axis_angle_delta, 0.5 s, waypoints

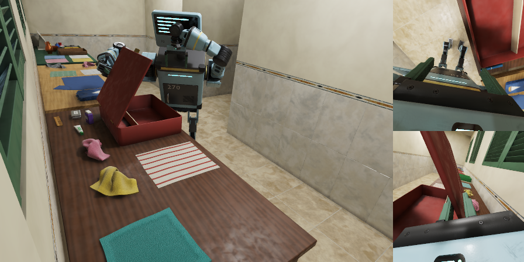R 364 -422 286, 82 57 -1, 51 -73 46, 22. L 330 -12 358, -12 0 -99, 0 -100 0, 110. Base. Camera 1812 151 654, -89 0 -45, -4 100 6

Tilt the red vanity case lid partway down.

right position: -2.1 2.9 -2.1; rotation: -0.82 -0.57 -0.01 11.5; gripper: 2.2
base: 0.0 0.0 0.0
